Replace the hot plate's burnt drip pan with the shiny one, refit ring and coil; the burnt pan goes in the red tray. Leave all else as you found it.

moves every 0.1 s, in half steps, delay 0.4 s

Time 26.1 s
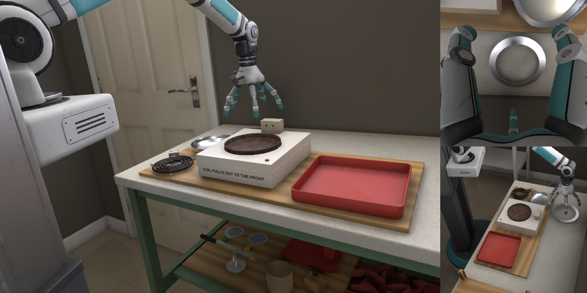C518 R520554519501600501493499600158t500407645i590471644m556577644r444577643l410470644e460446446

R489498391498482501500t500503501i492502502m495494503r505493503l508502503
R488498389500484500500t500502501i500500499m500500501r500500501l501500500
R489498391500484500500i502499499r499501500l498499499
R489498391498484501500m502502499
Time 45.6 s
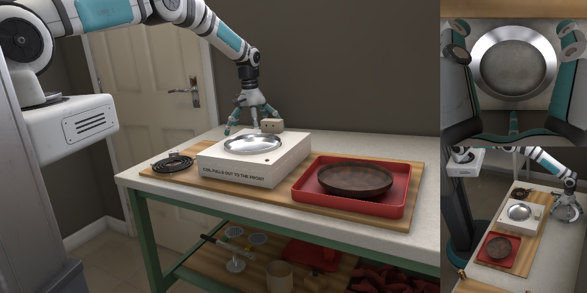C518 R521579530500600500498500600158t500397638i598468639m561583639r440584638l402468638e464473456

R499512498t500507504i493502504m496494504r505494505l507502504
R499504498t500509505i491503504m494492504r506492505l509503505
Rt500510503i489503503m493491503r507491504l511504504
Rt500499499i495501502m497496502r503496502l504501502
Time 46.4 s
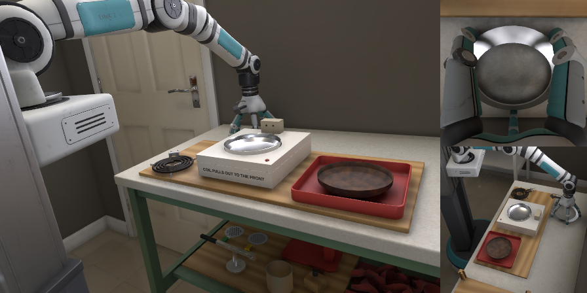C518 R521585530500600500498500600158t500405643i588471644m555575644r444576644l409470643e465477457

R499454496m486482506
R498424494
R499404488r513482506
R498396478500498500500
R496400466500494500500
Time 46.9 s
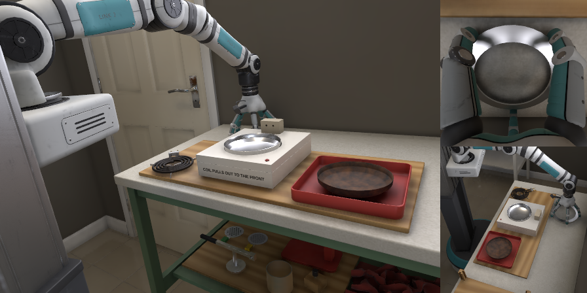C518 R520582529500600500498500600158t500406644i587471645m554573645r445575645l410470644e464473456

R494406452500492500500
R493414440498492501500
R492434425498490501500
R491458413500486500500
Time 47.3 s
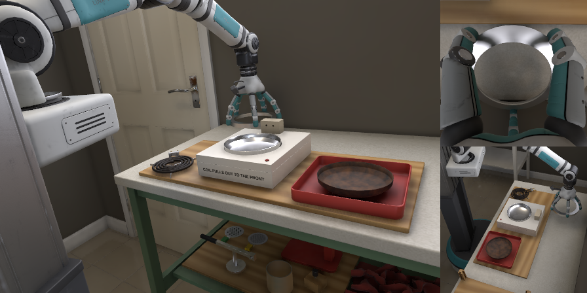C518 R520562526500600501496499600158t500406644i587471645m554574645r445575645l410470644e462456451

R489480401500484500500
R490492397498484501500
R490498395498484501500m487481506r512483506l522507507
R488498395498484501500
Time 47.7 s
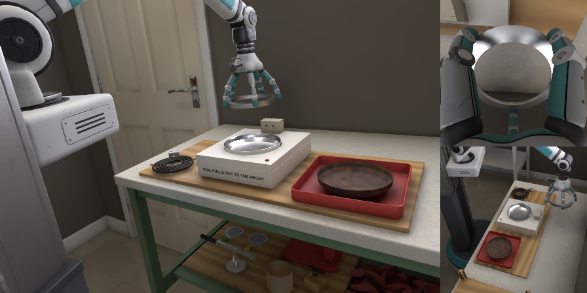C518 R519547512501600500489500599158t500406644i587471645m554574645r445575645l410470644e458437440

R488498395498484501500
R490498395498484501500
R490498397500484500500
R489500399500484500500
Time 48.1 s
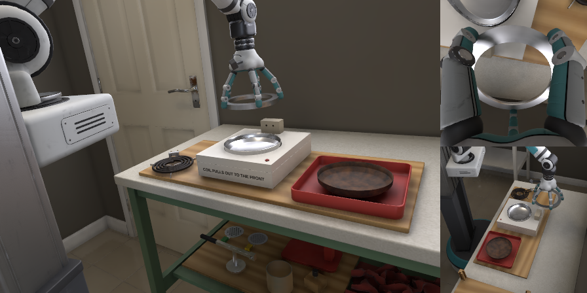C518 R517545490501600501477500597158t500406644i587471645m554573645r445575645l410470644e455425428

R490514403498486501500
R492532415498488501500
R495550447498492501500
R496560478
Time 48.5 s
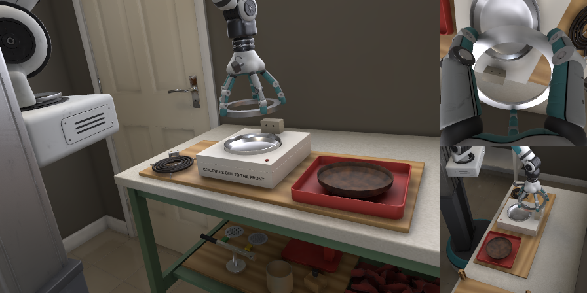C518 R514545468501600501465499594158t500406644i587471645m554573645r445575645l410470644e451417417

R498550494
R499534498500500500500t500514504i477507507m487482506l523506507
R499514498
R497502497
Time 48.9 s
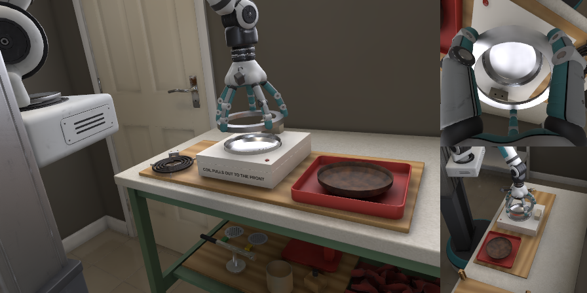C518 R513554453500600500458500591158t500406644i587471645m554573645r445575645l410470644e455418415

hold
hold
R500508500
R498516501
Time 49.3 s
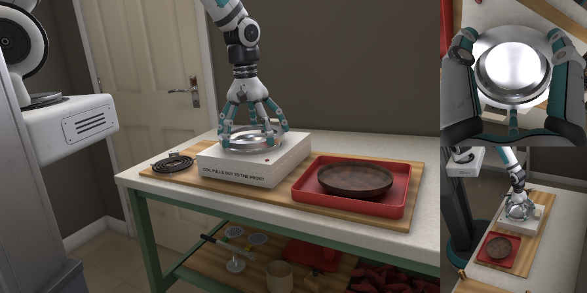C518 R513560453500600500458500591158t500406644i587471645m554573645r445575645l411470644e457420416

R498520501
R499516498t500511504i482505506m491486505r508487505l517505506
R499510498t500503501i494502502m497496502r503496502l506502502
Rt500499500i501500500m500501500r500501500l499500500
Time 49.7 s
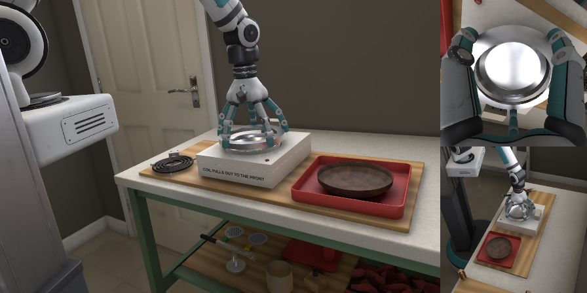C518 R513562453500600500458500591158t500406644i587471645m554573645r445575645l411470644e458421417

hold
R498498499t500500499i501500499m501500500r500500499l500500499
Rt500500499m501500500r500500499l500500499
Rt500497498i502499498m502502499r498502498l498499498
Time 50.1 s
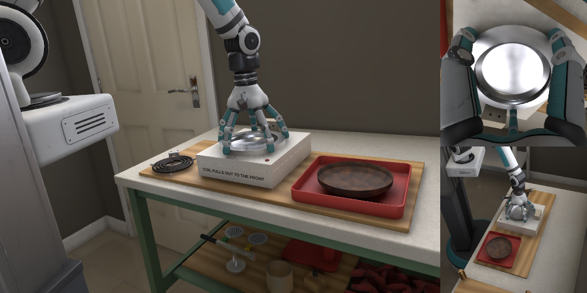C518 R513565453500600500458500591158t500405644i588471645m554574645r444575644l410470643e460423418

R499498498t500495497i505499497m503505497r497505497l495498497
R499496498t500497499i504499498l496499498
R499478498t500496498i506498497m504506495r496506496l494499496
R496456499t500503503i499501501m497496503r501499501l500501501
R484442501t500508505i494502504m494492505r504495504l505502504
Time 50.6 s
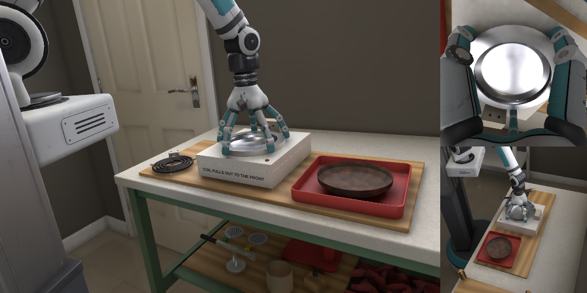C518 R513565453500600500458500591158t500403642i590470643m556576644r443577643l408469642e459423418

R467442508500502500500t500511506i490503505m491488505r506492506l509503506
R438466516500504500500t500512504i489504504m492489503r507491505l511504506
R415494523500506500500i489504502m496494501r507491503l511504504
R404506526500506500500i493502501m497496500r506492502l511504503
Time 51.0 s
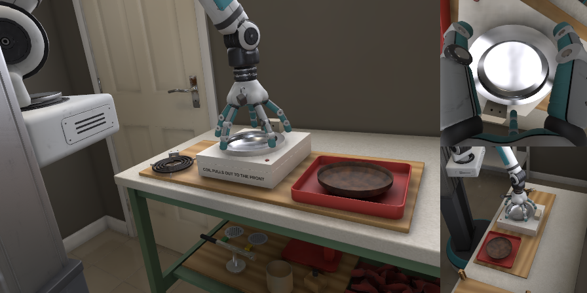C518 R512559453500600500458500591158t500401642i594469642m558579643r441581640l403468639e455419415

R402508527500506500500t500502500i495502500l507502501
R402508527501506502500t500503500i497501500r503496500l505502500
R404508526501506502500t500502500l503501500
R404510526501506502500t500503500l502501500
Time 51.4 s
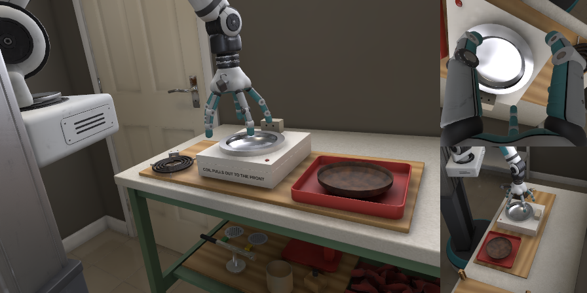C518 R498554457501600500461500592154t500414647i581474647m549567647r449570646l416473646e445413415

R405516526501506502500t500501500i496501501m498497501r502498501l503501501
R417536522501506502500t500506501i489503502m493491502r506491502l511503502
R428554519502506501500t500501500i501500500m500501500r499500500l500500499
R444560515m502503499l498499499
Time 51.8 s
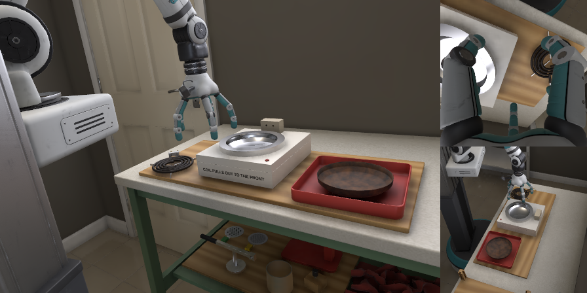C518 R477556464501600500465500594146t500417647i577475647m547565647r453565647l423475647e436411418

R459552510500502500500t500498499i506498499
R474540505500502500500
R484526503
R494512500r500501500l499500500
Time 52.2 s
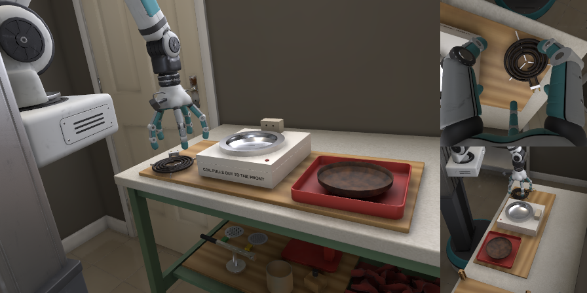C518 R459565469500600500469500595138t500421647i572477648m545562648r455561648l427476647e434414426

hold
hold
hold
hold
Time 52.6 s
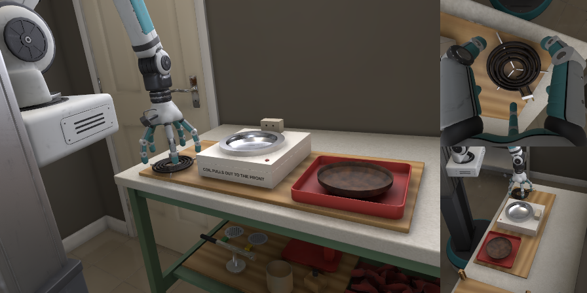C518 R454573470501600500470500595144t500420647i576475647m547565647r453564647l424475647e434418432

hold
R502498499
hold
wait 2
R501514498t500504500i498501500m498497500r502498500l503501500
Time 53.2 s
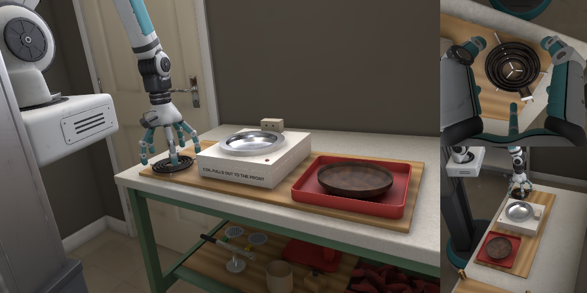C518 R454573470500600500470500595145t500420647i576475647m547565647r453565647l423475647e434418432

R501530496t500506500i496501500m497496500r503496500l505502500
R499534496500502500500t500505500m497496500
R499530496t500504500i496501500m497495500r503496500l505502500
R499518498t500506500i494502500m495494500r504494500l507502500
R499506498t500508500i491503500m494492500r505492500l509503500
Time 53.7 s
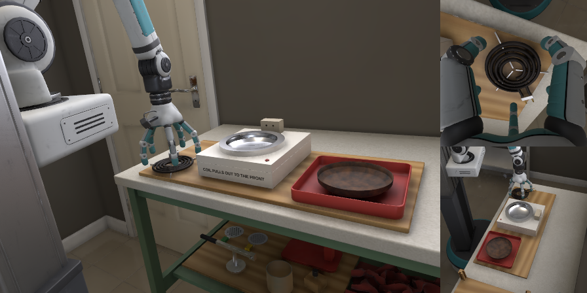C518 R454575470500600500470500595141t500422647i575476647m546564647r454564647l425476647e436420435

Rt500508500i490503500m494491500r506491500l511503500
Rt500498500i502500500m500499500r507491500l500499500
Rt500506501i486505501m491487501r509488501l515505501
Rt500519501i469510499m481474498r518476498l531510498
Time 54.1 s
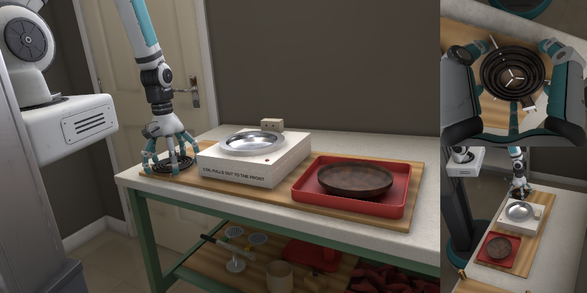C518 R454581470500600500471500596127t500429647i570477647m542557647r458558647l432478647e437423438

R501496498t500531498i455514493m473465492r524466493l543515492
R503476497
R507450496
R517424489501506502500i457512493m475465492
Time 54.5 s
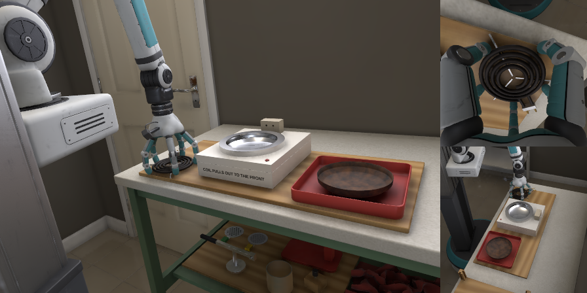C518 R454581470500600500471500596121t500429647i568478647m540554647r461554647l435478647e437423438

R530406483501512502500i457511493l542516492
R547406476500518500500
R560420470500522500500
R575448463498528501500
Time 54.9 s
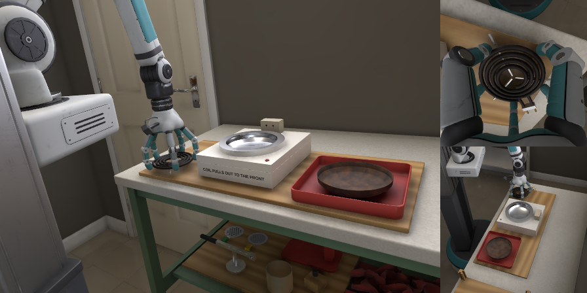C518 R455574470500600500471500596119t500431647i567479647m539554647r461554647l435478647e435417430

R586474460498532499500
R593490456499534498500i456510493m476465492r523466493
R597496453500536500500
R595498453498536501500
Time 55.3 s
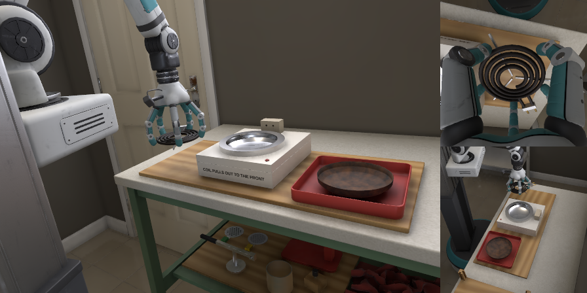C518 R466556465500600500486500599119t500431647i567479647m539554647r461554647l435478647e433410416

R591500454498534499500
R588502457499532498500
R580506460499530498500
R565512472499522498500
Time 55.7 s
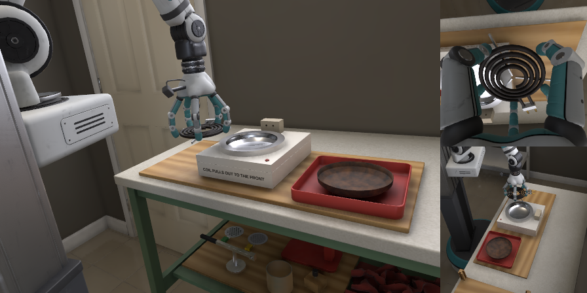C518 R486554455499600500512500599119t500431647i567479647m539553647r461554647l435478647e442411413

R547518488499514498500i456509493r522465493
R528520502499508498500
R515518510
hold
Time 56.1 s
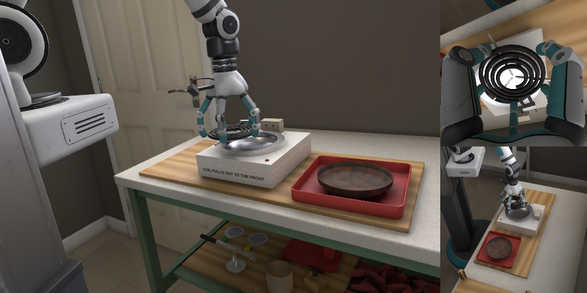C518 R504555446499600499535501594119t500431647i567479647m539553647r461554647l435478647e451415412

R499500502
R498496499
hold
hold
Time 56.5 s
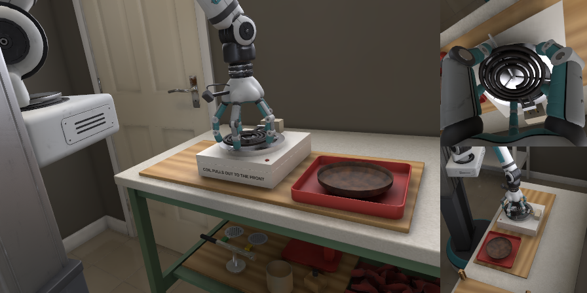C518 R510560447499600499539501592119t500430647i567478647m539553647r461554647l435478647e456419414

Ri455508493r521465493l542515492
hold
R497496497
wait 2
R498498499
hold
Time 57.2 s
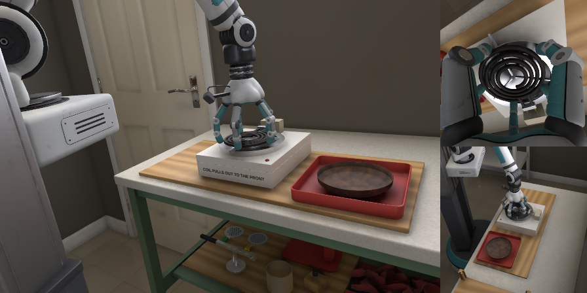C518 R510560447500600499539501592119t500430647i567478647m539553647r461554647l435478647e455418414

R498498501
R501498504498502501500
R504498507
R505498509
R505498509i455507493r520464493
R504496507
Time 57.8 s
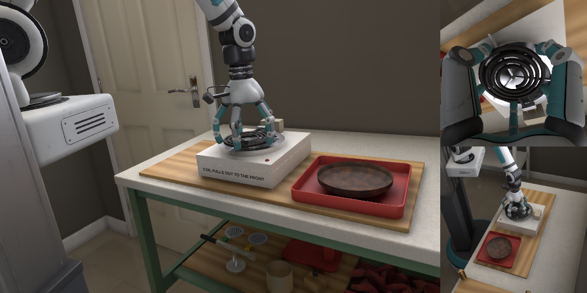C518 R510560448500600498540502592119t500430647i567478647m539553647r461554647l435478647e456419414

R504496507
R505496509
R505496509
R507498508
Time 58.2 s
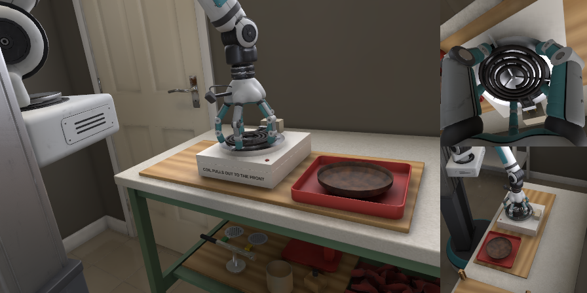C518 R511560450499600498540502592119t500430647i567478647m539553647r461553647l435478647e457420416

R506498507
R504496507
R504496507
R504498507501500498500i454507493m477466493r520465493l543516492
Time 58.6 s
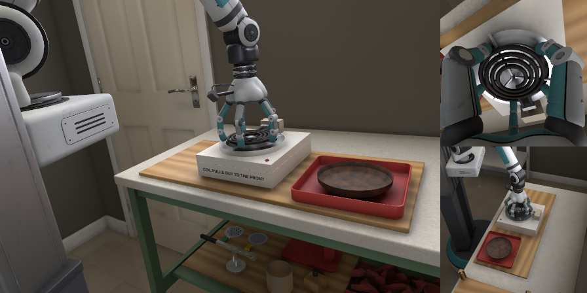C518 R513560452499600498540502592118t500430647i567478647m539553647r461553647l435478647e457421417

R503500503
R500498500
R499498498
hold
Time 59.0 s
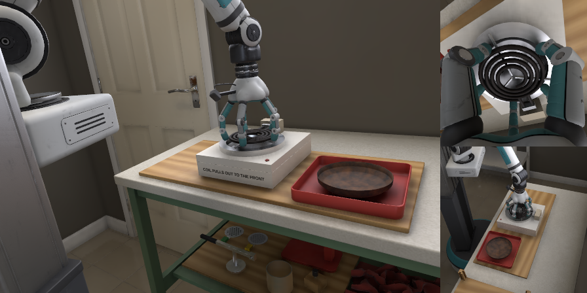C518 R514561454500600498540502592118t500430647i567477647m539553647r461553647l435477647e458422418

hold
R499500498t500518500i472506499m486480498r512479498l526510498
R499502498t500503500i495501500m498496500r502496500l505502500
Rt500499500i501500500m500501500r500501500l499500500
hold
Rt500500501m500501500r499500500
R498496499t500500501i500500501r499500500l499500500
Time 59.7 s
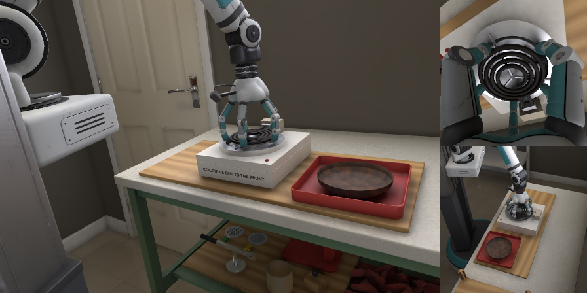C518 R514561454500600499540501592121t500428647i568477647m540553647r461553647l434477646e458422417

R497474497t500497500i503499501m502503501r497503501l496499501
R496448493t500498499i502499500m503504500r497504500l497500500
R485424477t500496499i505499500m504506500r496506500l495499500
R472414460t500495500i507498500m504507500r496507500l494499500
R460414443t500493500i510497500m505508500r494508500l491498500
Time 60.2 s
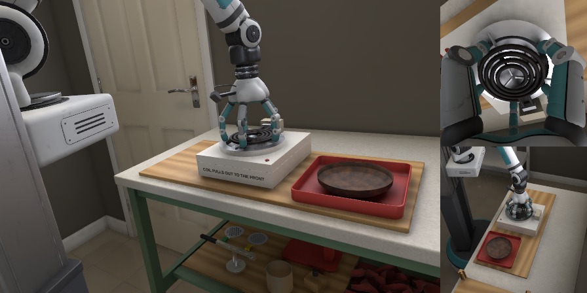C518 R514560454500600498540501592124t500426647i570476647m541555647r460555647l432476646e457421417

R454424434t500492500i511497499m506509500r494509500l490498500
R457434438t500492500i511497497m506509499r494509499l489497499
R463444446m505507499r495507499l492498499
R474460460t500495499l496499499
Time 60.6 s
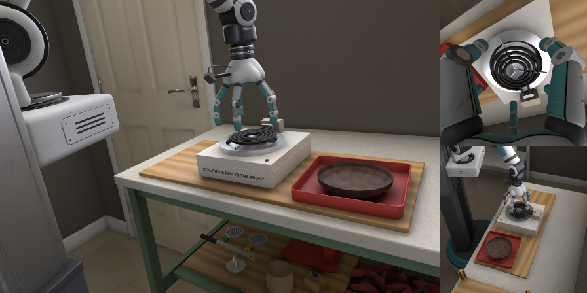C518 R510544448501600499540501592139t500421647i577474647m546562647r455562647l426475647e444411407

R482474474i501500500m501502500l499500500
R492486486t500498500i499501501
Ri497501501
Ri497501501
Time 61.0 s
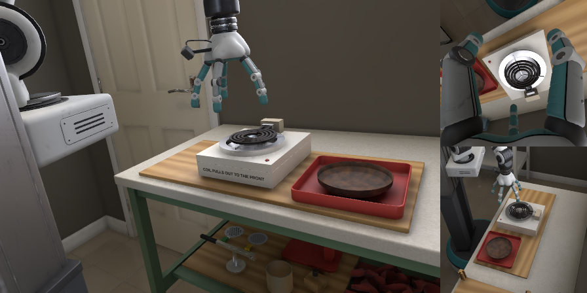C518 R501531435501600499540501592158t500412647i589471645m553572646r447573646l413472646e430405397

hold
hold
hold
hold
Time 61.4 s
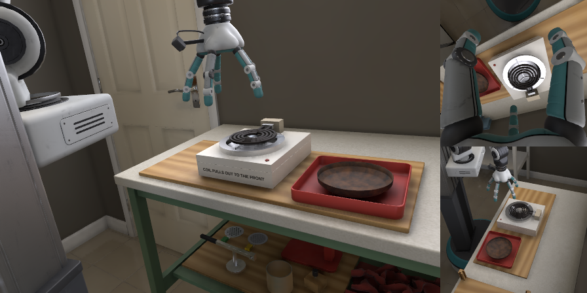C518 R500528433501600499540501592158t500409646i587472646m553574646r447574646l413472646e428404396

hold
hold
hold
hold
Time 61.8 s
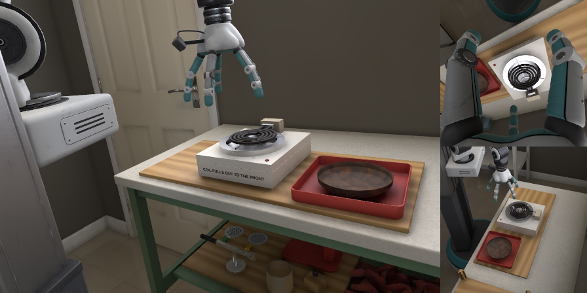C518 R500528433500600498540501592158t500409646i587472646m553573646r447574646l413472646e428404396

hold
hold
hold
hold
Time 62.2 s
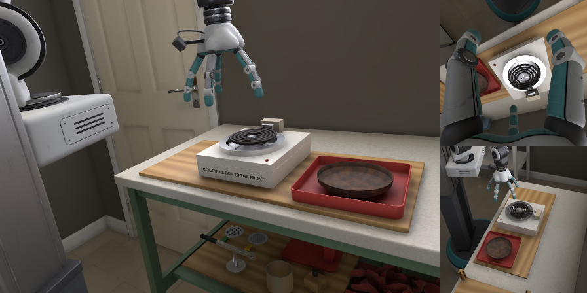C518 R500528433500600498540501592158t500409646i587472646m553573646r447574646l413472646e428404396

done
